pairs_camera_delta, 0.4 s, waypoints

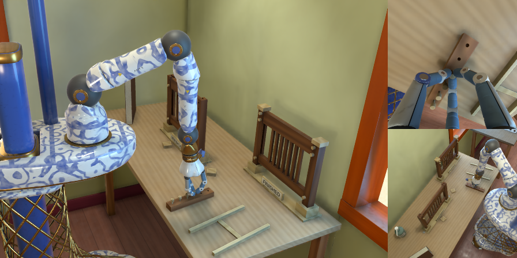R 1 237 1553, 9 87 49, 54 37 -75, 7, tips 0 -11 146, 10 5 146, -10 6 146. Base. Camera 1635, 4 -90 -44

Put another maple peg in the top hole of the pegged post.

position x=-1 y=-14 z=-5 grip=-3 thumb thumb_x=+0 thumb_y=+16 thumb_z=-9 index index_x=-20 index_y=-11 index_z=-14 middle middle_x=+21 middle_y=-12 middle_z=-14 | base forward=+0 left=+0 turn_left=+0.0
